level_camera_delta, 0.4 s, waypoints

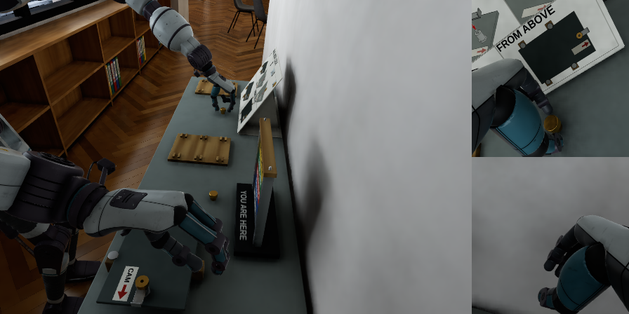R -20 388 273, 63 76 -17, 73 -65 -20, 29, tips 21 33 153, 30 83 154, 6 83 155. L -15 634 1269, -1 100 0, -100 -1 4, 20, tips 21 -30 153, 22 -86 155, 9 -54 93. Base. Camera 663, 4 58 81, 100 -7 0

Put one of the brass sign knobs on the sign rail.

R500500501500500501499t500500500i500500500 L500500500499499500489t500493500i501509500m500500500 B500500500
